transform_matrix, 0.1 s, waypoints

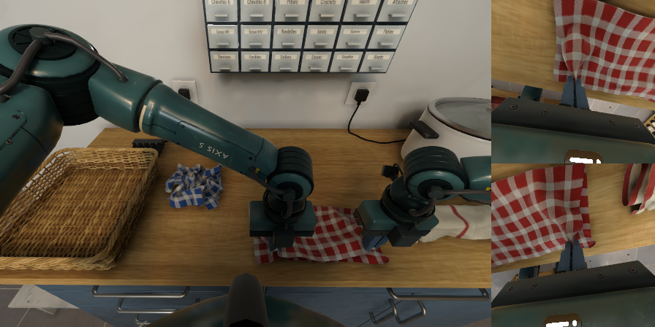R 324 -261 944, 1 0 -100, 0 -100 0, 2. L 322 -62 944, 0 0 -100, 1 -100 0, 2. Base. Head 0 42. Camera 113 0 1359, 74 0 -67, 0 -100 0
right matrix: 1.000 -0.002 0.009 0.324 -0.002 -1.000 0.001 -0.261 0.009 -0.001 -1.000 0.944; gripper: 0.002
left matrix: 1.000 0.006 0.004 0.322 0.006 -1.000 0.003 -0.062 0.004 -0.003 -1.000 0.944; gripper: 0.002
base: 0.000 0.000 0.000
head: 0.001 0.733

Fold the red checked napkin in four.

right matrix: 1.000 -0.001 0.013 0.315 -0.001 -1.000 0.000 -0.261 0.013 0.000 -1.000 0.925; gripper: 0.000
left matrix: 1.000 0.009 0.016 0.314 0.008 -1.000 0.002 -0.062 0.016 -0.002 -1.000 0.925; gripper: 0.000
head: 0.001 0.736
